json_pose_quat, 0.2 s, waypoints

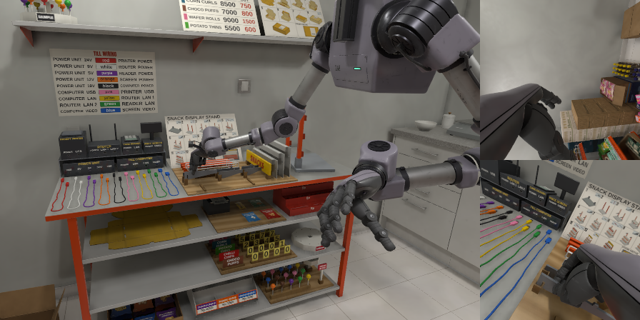R 531 -525 69, 22 6 -97, 25 -97 0, 0, tips 15 41 123, 21 53 125, 5 53 125, -12 42 56, -28 40 51. L 235 436 275, 5 86 -51, -98 -6 -21, 96, tips 15 12 123, 26 -105 124, 5 -106 125, -16 -106 122, -40 -102 103. Base. Camera 499 871 555, -13 -95 -29, -99 13 2
{"right": {"position": [0.531, -0.525, 0.069], "rotation": [0.014, -0.985, -0.127, -0.113], "gripper": 0.000, "thumb": [0.015, 0.041, 0.123], "index": [0.021, 0.053, 0.125], "middle": [0.005, 0.053, 0.125], "ring": [-0.012, 0.042, 0.056], "little": [-0.028, 0.040, 0.051]}, "left": {"position": [0.235, 0.436, 0.275], "rotation": [0.399, -0.669, 0.555, 0.290], "gripper": 0.096, "thumb": [0.015, 0.012, 0.123], "index": [0.026, -0.105, 0.124], "middle": [0.005, -0.106, 0.125], "ring": [-0.016, -0.106, 0.122], "little": [-0.040, -0.102, 0.103]}, "base": [0.000, 0.000, 0.000]}

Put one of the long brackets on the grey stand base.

{"right": {"position": [0.528, -0.524, 0.089], "rotation": [0.016, -0.985, -0.127, -0.112], "thumb": [0.022, 0.080, 0.097], "index": [0.019, 0.030, 0.113], "middle": [0.005, 0.032, 0.111], "ring": [-0.011, 0.041, 0.057], "little": [-0.027, 0.039, 0.052]}, "left": {"position": [0.235, 0.435, 0.275]}}
